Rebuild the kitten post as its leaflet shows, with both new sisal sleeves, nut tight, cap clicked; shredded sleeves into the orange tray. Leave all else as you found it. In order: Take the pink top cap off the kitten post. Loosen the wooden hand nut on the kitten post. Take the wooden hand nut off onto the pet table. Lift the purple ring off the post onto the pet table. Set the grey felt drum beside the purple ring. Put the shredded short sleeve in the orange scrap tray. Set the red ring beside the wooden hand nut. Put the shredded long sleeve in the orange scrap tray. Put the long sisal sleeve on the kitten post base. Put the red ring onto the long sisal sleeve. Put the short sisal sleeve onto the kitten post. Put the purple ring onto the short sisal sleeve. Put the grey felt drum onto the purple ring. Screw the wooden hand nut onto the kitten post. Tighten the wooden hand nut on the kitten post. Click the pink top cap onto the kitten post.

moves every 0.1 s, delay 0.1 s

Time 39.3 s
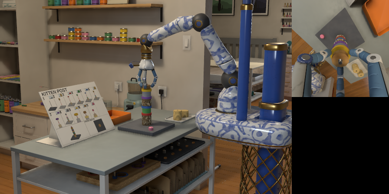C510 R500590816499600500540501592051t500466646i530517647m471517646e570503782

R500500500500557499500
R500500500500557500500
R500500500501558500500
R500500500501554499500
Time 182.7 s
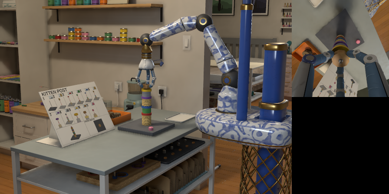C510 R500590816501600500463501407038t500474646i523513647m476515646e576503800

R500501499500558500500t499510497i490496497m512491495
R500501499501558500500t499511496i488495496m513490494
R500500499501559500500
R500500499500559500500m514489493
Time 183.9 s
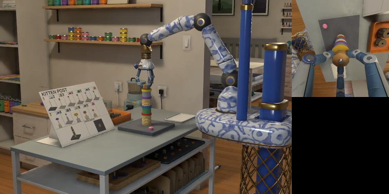C510 R500590816501600500488500599037t500474646i523513647m476514646e573502790

R500501500501558500500
R500501500501558500500
R501501500501559500500
R501501500500559499500
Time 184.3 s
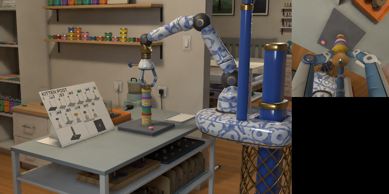C510 R500590816500600500569500572037t500474646i523513647m476515646e572502786

R501501500500558499500m513488494
R501501500501558500500
R501501500501556500500
R501502500500544499500e493503488
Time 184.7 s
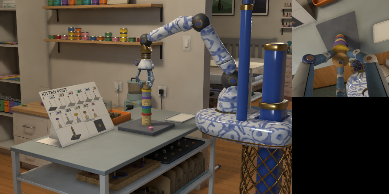C510 R500590816500600500600500493037t500474646i523513647m476514646e570503783

R501503499500532499500i488496495m512490494e484509472
R501503499500526499500e476516456
R501503499500524499500e471525450
R500502499500520499500e472528455
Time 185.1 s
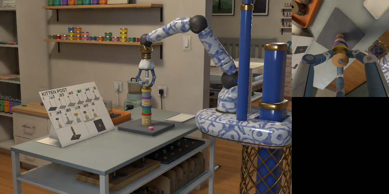C510 R500590816501600500585499447037t500474646i522513646m475513646e562509767

R500502499501511500500
R500502499e493508491
R500502499500500499500
hold
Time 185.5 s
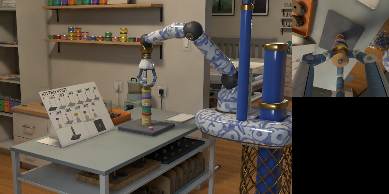C510 R500590816500600500576500435037t500474646i522513646m476514645e558513761

hold
R500500500500500500500
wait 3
R500500500500500500500t499512495i489496497m512490495
hold
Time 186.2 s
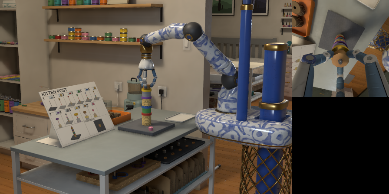C510 R500590816500600501576500435037t500474646i522513646m475514646e558514760

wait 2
R500501499500499500500t499510497i491496497m510491496
R500502499500497500500t500504499i496498499m504496499
R500502499499497500500t500499500i501500500m500501500
R500502499499493499500i501501500m499501500e496505497
R500502499500473500500t500499500i502501500m499501500e498502498
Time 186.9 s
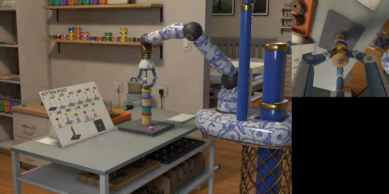C510 R500590816500600500578500437039t500473647i523513647m475514646e558513761

R500501499500452500500t500499500i502501500m498501500
R501499500499443500500t500496500i504502500m496502500
R500499501499442501500t500494499i505502499
R499499500499441501500t500495499m498501500
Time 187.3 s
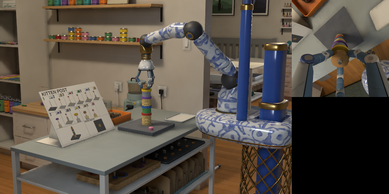C510 R500590816501600500600499503046t500469647i526515647m472515646e560510765

R500499500499441501500t500498500i502501500m499501501
R500499500499440501500
R501499500499441500500
R500499500500441500500
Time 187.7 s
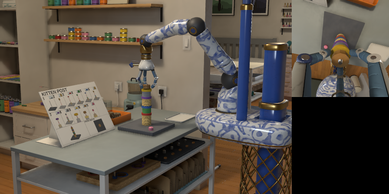C510 R500590816501600500560500580052t500466647i529517647m470517647e564507771

R500499500499441501500
R500500500499441501500
R500500500499441500500
R500500500499441500500
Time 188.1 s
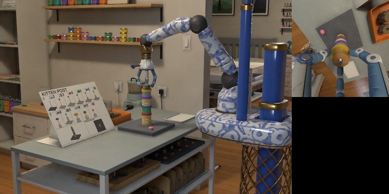C510 R500590816501600500476500597052t500466647i529517647m470517647e567504777

R500499500499441500500
R500499500499442500500
R500499500499441500500
R500500500499441500500e503499506
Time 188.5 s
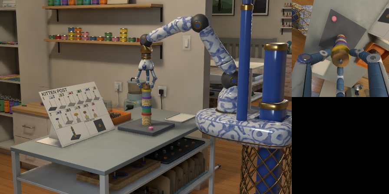C510 R500590816501600500410501543052t500466647i529517647m470517647e569503782

R500500500499441500500
R500500500499441500500
R500499500499441501500
R500499500500441501500
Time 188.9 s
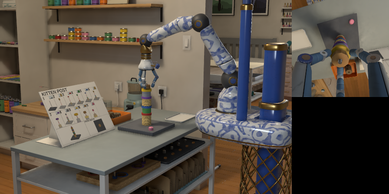C510 R500590816501600500410501456052t500466647i529517647m470517647e571503785

R500500500500441500500
R501500500499441500500
R501500500499441500500
R500499500500441500500
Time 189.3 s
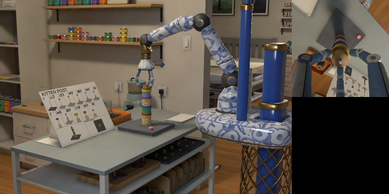C510 R500590816501600500477500403052t500466647i529517647m470517647e573502789

R500500500500445500500e501500504
R500500500500466500500
R500500500500488500500
hold
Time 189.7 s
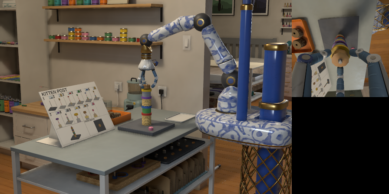C510 R500590816501600500539500408052t500466647i529517647m470517647e573502790

hold
R501499500500502500500t500503500i498498500m503499500
Rt500509500i493496500m508496500
R500500500500503500500t500502499i498499499m502499499
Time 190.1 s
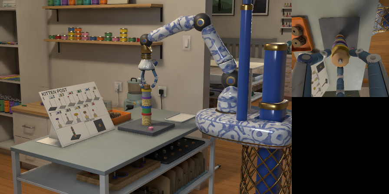C510 R500590816501600500539500408051t500466647i529517647m471517647e573502790

R500500500500507500500t500505499i493496498m507496498
R500500500500526500500t500508497i489494496m511494496
R500500500500547500500t500512497i486492495m514492495
R500500500501557500500
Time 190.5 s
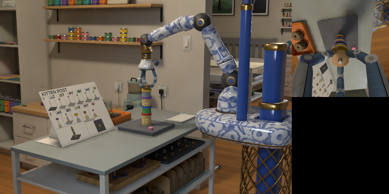C510 R500590816501600500512500401038t500472646i523513645m477515646e573502789

R500500500501559500500i488495496m511491495
R500500500500559500500
R500500500500559500500m511490495
R500501500501559500500e495502489
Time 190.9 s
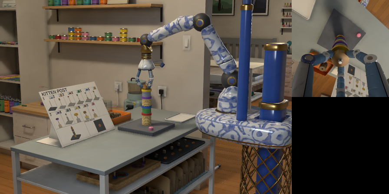C510 R500590816501600500440500420037t500473646i523513646m477515646e572502787

R500501500501559500500
R500500500500559500500
R500501501500559500500
R501501501501559500500
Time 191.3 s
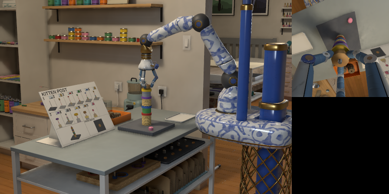C510 R500590816501600500400501508037t500473646i522513646m477514646e570503782

R501501500501559499500
R501501500500559500500e494503488
R501501500501559500500
R501501500501559499500
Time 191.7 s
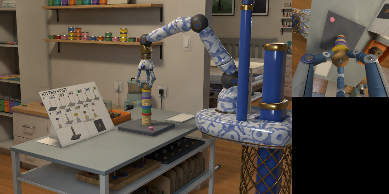C510 R500590816501600500434501575037t500473646i522513646m477514646e568504779

R501501500500559499500t500509496m511489494
R501501500501559500500
R501501500501560500500
R501501500501560499500
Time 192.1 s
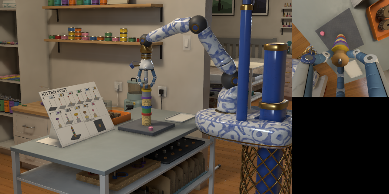C510 R500590816500600500528500596037t500473646i522513646m477514646e566506773

R501501500500559499500e491507485
R501501499501559499500
R501502499501559499500
R500502499501559500500i488496496m510490495
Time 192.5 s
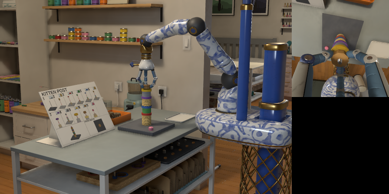C510 R500590816501600500592499539037t500472646i522512646m477514646e562509767

R500502500500559499500
R500502500500559499500
R500502500501555499500e489514484
R500502499501534500500
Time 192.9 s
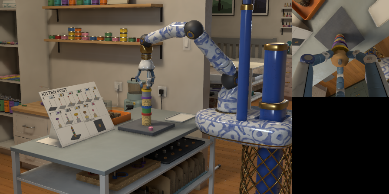C510 R500590816501600500589500453037t500473646i521513645m476513646e558514761

R500502500500512500500
R500502500
hold
R500500500500500500500
